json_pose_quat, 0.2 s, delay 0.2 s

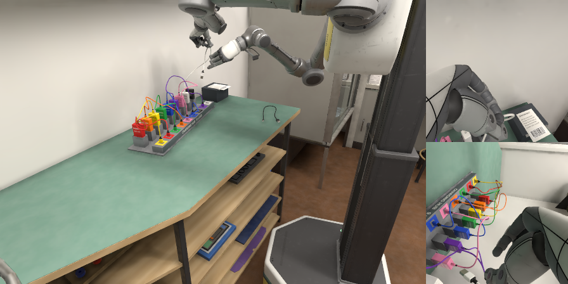R 609 -213 1076, 84 -11 -53, 13 99 1, 10, tips 16 32 134, 17 70 136, 7 47 81, -11 44 71. L 647 -271 1149, -22 -53 -82, -93 38 0, 0, tips 19 -48 124, 19 -59 125, 7 -48 68, -11 -47 60. Base. Camera 151 986 1373, 32 -82 -48, -94 -34 -4
{"right": {"position": [0.609, -0.213, 1.076], "rotation": [0.485, 0.060, 0.872, -0.030], "gripper": 0.010, "thumb": [0.016, 0.032, 0.134], "index": [0.017, 0.070, 0.136], "middle": [0.007, 0.047, 0.081], "ring": [-0.011, 0.044, 0.071]}, "left": {"position": [0.647, -0.271, 1.149], "rotation": [0.250, 0.533, -0.791, 0.167], "gripper": 0.000, "thumb": [0.019, -0.048, 0.124], "index": [0.019, -0.059, 0.125], "middle": [0.007, -0.048, 0.068], "ring": [-0.011, -0.047, 0.060]}, "base": [0.000, 0.000, 0.000]}

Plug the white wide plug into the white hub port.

{"right": {"position": [0.614, -0.220, 1.067], "rotation": [0.521, 0.011, 0.853, 0.031], "thumb": [0.015, 0.032, 0.134], "index": [0.016, 0.070, 0.135], "ring": [-0.011, 0.044, 0.070]}, "left": {"thumb": [0.024, -0.080, 0.102], "index": [0.026, -0.029, 0.101]}}
